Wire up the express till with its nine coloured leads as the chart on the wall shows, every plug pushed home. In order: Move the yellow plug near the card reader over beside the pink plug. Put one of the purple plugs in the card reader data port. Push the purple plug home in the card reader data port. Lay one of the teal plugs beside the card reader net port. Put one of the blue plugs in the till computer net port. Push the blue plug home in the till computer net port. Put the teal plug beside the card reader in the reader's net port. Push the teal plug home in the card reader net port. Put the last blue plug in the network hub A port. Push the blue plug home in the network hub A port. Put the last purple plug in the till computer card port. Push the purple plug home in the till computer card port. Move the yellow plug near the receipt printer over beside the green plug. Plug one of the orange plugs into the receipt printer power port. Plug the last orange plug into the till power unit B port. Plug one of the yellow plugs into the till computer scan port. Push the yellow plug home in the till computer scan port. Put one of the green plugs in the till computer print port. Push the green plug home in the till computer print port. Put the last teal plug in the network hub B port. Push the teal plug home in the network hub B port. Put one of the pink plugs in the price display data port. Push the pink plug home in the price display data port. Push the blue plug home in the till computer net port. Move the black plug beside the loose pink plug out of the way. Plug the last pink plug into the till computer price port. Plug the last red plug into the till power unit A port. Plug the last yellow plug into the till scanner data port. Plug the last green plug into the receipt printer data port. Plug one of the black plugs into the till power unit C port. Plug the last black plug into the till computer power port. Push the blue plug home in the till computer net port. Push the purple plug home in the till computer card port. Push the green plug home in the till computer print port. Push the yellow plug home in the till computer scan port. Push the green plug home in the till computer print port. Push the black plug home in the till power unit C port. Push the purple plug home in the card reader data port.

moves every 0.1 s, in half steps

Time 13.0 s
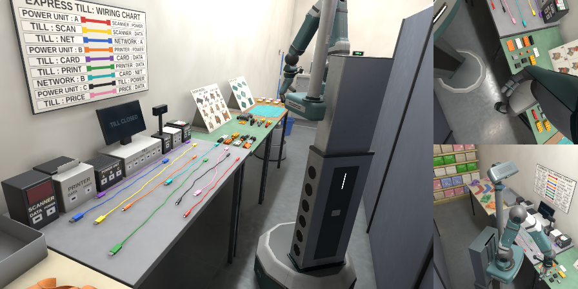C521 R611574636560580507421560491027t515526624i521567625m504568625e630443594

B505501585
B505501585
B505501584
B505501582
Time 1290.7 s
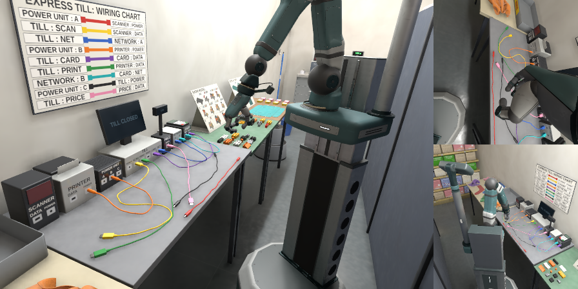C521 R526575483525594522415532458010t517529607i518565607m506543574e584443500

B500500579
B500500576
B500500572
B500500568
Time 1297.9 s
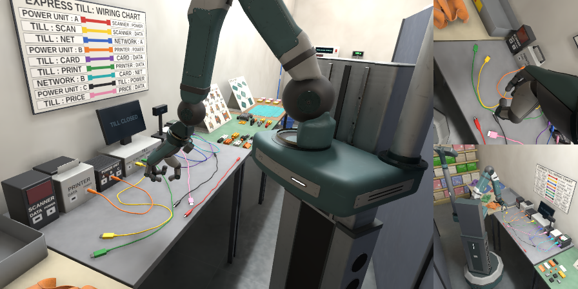C521 R468600431517598512402516508010t517529607i518565607m506543574e508457419

R523556577505524511500
R532550562504520509500
R537544550504518507500
R532542546504518507500
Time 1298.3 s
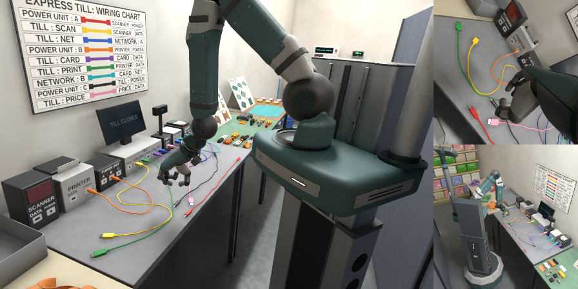C521 R474611443513598512403510523010t517529607i518565607m506543574e500467431

R522542548504518509500
R510546557504518509500
R503548563504520509500
R502542557502518508500
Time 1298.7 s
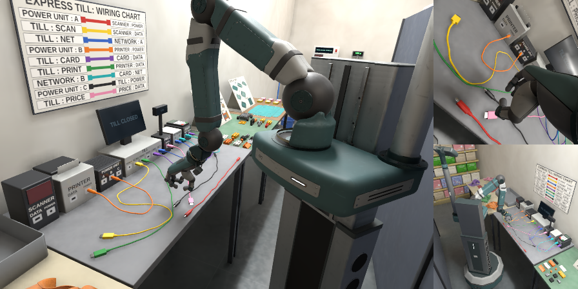C521 R476621455508599513407503537010t517529607i518565607m506543574e495478443

R502532543501514506500
R502518524
hold
hold
hold
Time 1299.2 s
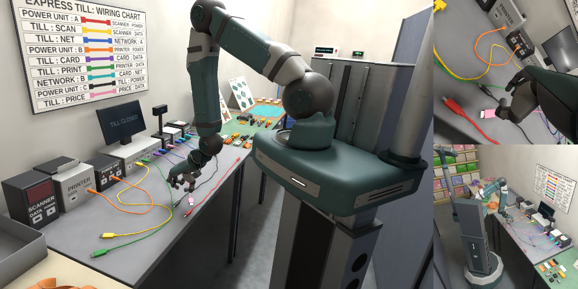C521 R476624459507599513409501541010t517529607i518565607m506543574e495483448

hold
R498512490500500502500
R495526479499498504500
R494532475497498503500
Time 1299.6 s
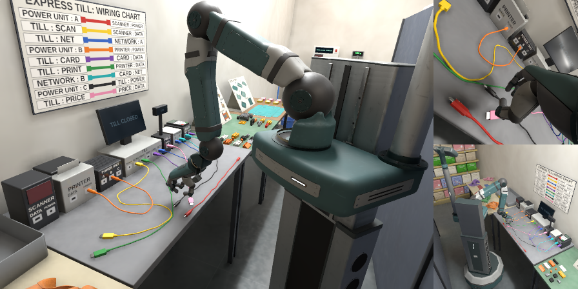C521 R476627457505599513408500540010t517529607i518565607m506543574e492487448

R494532477
R496530484497500503500
R498528490
R499524496
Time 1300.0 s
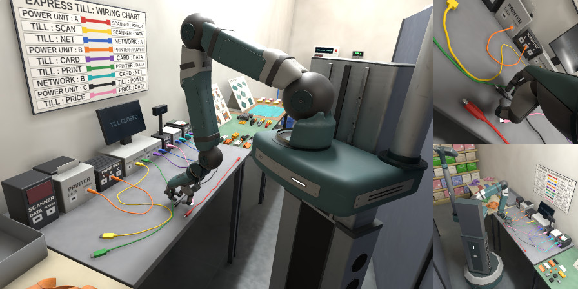C521 R475634453504599511408499540010t517529607i518565607m506543574e488494447

R500518498
R500510500
hold
hold
Rt500505500i500496501
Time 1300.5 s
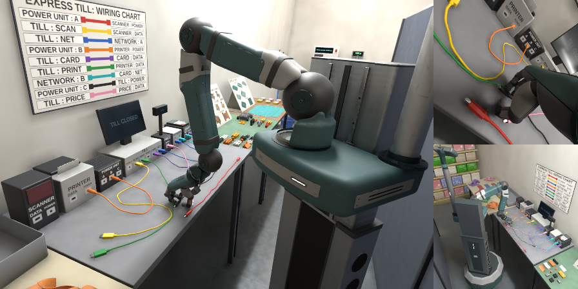C521 R474636453504599511408499540010t517529607i518565607m506543574e487496448

hold
Ri500496501
Ri500495500
Rt500501500i500495500
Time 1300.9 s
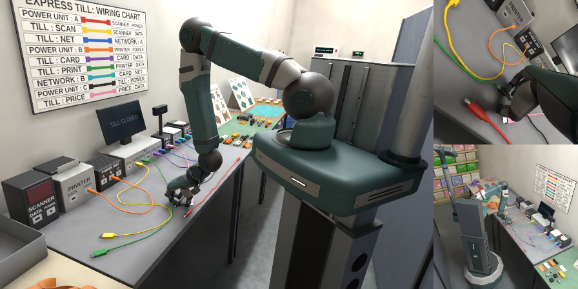C521 R474636453504599511408499540004t517534607i518561608m506543574e487496448

Rt500497500i500495500
Rt500496500i500495500
Rt500500499i500499499
Rt501504498i501497498m500500498
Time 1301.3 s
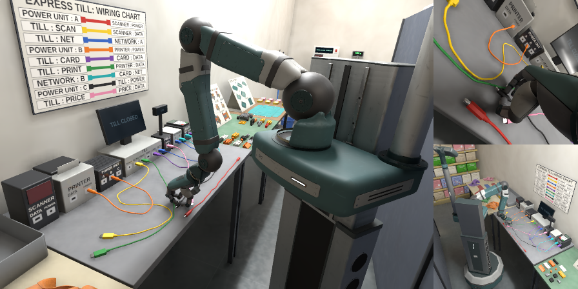C521 R474636453504599511408499540004t517531607i518557608m506543574e487496448

Rt501507497i501496497m500500497
Rm500500497
Rm500500497
Rm500500497
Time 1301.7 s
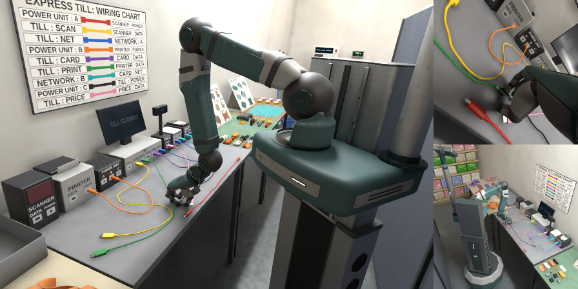C521 R474636453504599511408499540000t518535605i519557607m506543571e487496448

Rt500504499m500500497
Rm500500497
Ri501495499m500500497
hold
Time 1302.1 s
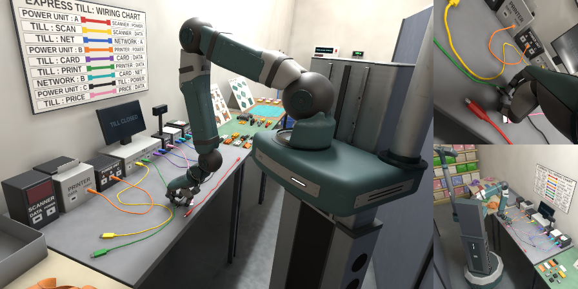C521 R474636453504599511408499540000t518535605i519557607m506543567e487496448

Rm500500497
hold
hold
Rt501505498i501494497m500501498
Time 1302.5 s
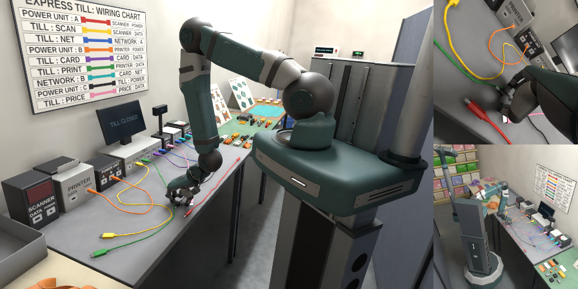C521 R474636453504599511408499540000t518535605i519557608m506543564e487496448

R500498498
R500496498
R500498500
hold
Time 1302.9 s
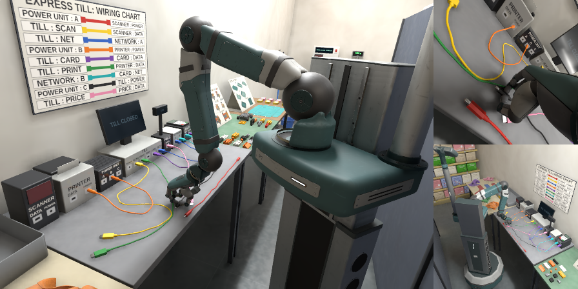C521 R474635453504599511408499540000t518535606i519557607m506544563e487496448

hold
hold
hold
Rt501512494i502488493m500500502
R500498500t503522487i504480486
